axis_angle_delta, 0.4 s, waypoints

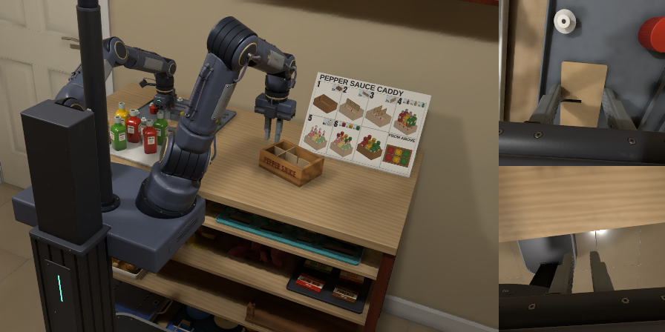R 350 -331 241, 0 0 -100, -1 -100 0, 20. L 666 239 18, 0 0 -100, 99 17 0, 53. Base. Camera -991 -804 962, 80 32 -50, 41 -91 7

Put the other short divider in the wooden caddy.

right position: 1.9 1.4 0.3; rotation: 0.92 -0.04 -0.38 6.6
left position: 0.0 -0.3 2.8; rotation: 0.11 -0.75 -0.65 0.8; gripper: 4.3
base: 0.0 0.0 0.0
